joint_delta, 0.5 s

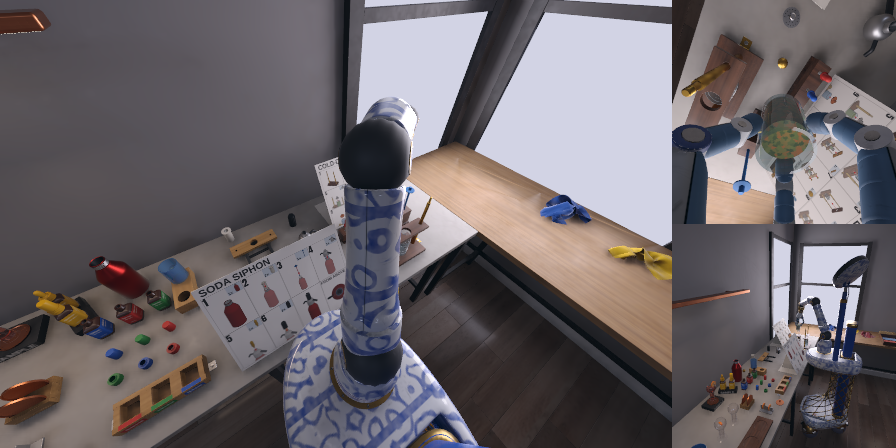R joints 20 22 -31 92 18 67 -58, 417 -319 296, 11 2 -99, 99 3 11, 45, tips 0 -30 146, 27 15 146, -26 15 146. Torso joints 586. Base. Camera 7 109 789, 56 -35 -75, -53 -85 0

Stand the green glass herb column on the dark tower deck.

R631546489517523460356485t500508497i490494496m511494496 B500500500
